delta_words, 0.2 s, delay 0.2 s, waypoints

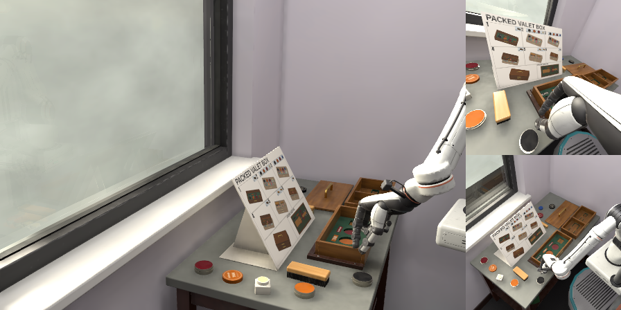R 368 606 1207, -32 94 -10, -27 1 96, 0, tips 21 50 177, 23 82 178, 9 62 105, -14 57 93, -30 55 85. Base. Camera 703, 0 27 96, 100 -1 0

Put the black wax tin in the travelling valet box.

R right 4 down 17 near 40 open 40t500472500i499528500m500500500r500500500l500500501
